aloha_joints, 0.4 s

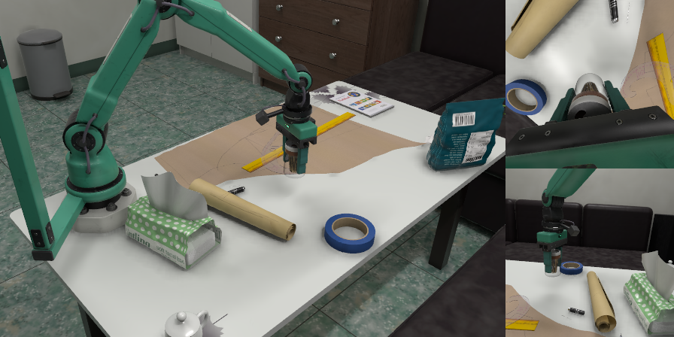R joints -11 29 99 52 -19, 468 88 598, 0 0 -100, -50 87 0, 54. Camera 406 -965 1230, -3 85 -53, 100 4 0
[-0.187, 0.503, 1.729, 0.909, -0.336, 0.49]

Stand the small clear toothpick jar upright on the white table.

[0.034, 0.384, 1.855, 0.906, -0.556, 0.43]
